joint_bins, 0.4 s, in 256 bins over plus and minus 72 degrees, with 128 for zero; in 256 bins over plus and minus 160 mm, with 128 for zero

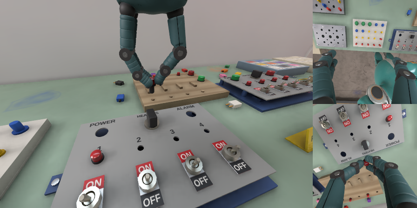R joints 86 47 -59 118 90 -100 16, 376 -80 118, 1 0 -100, 31 95 0, 2, tips 0 -10 146, 12 8 147, -12 10 147. L joints 15 138 24 103 -37 99 -59, 306 315 391, 0 0 -100, 0 -100 0, 126, tips 0 75 145, 12 -74 147, -12 -74 147. Torso joints 472. Base. Head -18 33. Camera 193 -27 184, 80 -26 -55, -30 -95 0

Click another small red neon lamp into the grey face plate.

127 116 123 143 124 129 127 0 128 128 128 128 128 128 128 128 128 128 128 128 128 128 128 128 255 128 128 128 128 128 128 128 128 128 128 128 128 128 128 128
